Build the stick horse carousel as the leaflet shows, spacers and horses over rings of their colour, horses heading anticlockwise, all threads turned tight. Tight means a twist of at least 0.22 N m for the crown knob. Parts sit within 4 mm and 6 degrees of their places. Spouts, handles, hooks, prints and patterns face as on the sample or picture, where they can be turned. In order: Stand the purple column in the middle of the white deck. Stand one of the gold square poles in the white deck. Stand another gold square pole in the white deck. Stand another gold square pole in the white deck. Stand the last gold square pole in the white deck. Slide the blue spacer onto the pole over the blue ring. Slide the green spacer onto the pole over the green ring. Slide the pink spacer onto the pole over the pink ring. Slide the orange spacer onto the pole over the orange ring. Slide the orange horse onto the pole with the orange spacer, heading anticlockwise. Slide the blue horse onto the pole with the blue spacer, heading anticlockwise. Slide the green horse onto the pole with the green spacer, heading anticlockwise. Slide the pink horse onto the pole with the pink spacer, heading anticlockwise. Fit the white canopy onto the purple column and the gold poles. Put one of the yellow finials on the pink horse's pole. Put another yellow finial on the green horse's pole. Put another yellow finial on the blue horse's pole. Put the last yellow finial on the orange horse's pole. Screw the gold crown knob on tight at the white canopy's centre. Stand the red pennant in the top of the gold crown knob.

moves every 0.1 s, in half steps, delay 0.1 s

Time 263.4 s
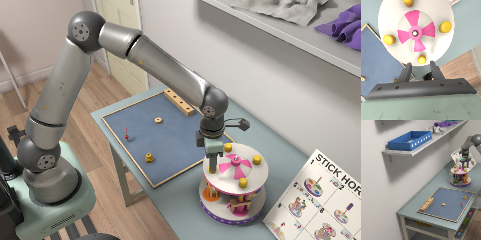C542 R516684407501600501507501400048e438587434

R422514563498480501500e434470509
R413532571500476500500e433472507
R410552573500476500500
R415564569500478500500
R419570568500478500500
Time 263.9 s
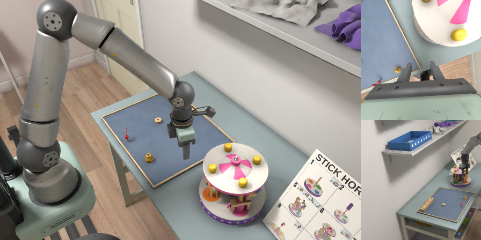C542 R493691425501600500528500404048e421579435

R416572568500478500500
R418572567501478502500
R418572567501478502500
R422568563500478500500
R428562558500480500500
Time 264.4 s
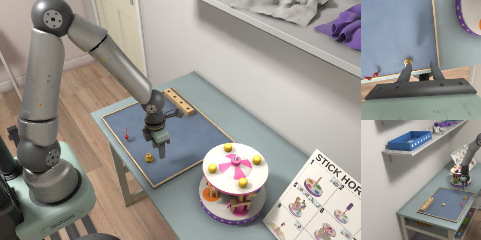C542 R470711444500600500548500412048e416579440

R453542540500488500500e499514530
R477522519500494500500e498510520
R491508508
R497502503
hold
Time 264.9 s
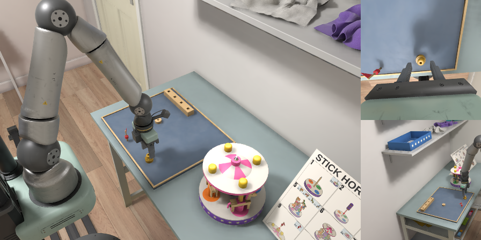C542 R461719451501600500555500417048e416582446

R500500500
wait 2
R500510500
R500522500
R500534500
R500542500501498502500
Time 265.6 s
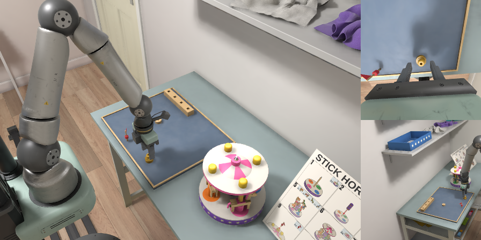C542 R461721451500600500555500417048e418583447

R500538500
R500526500500500500500
R500512500
hold
hold
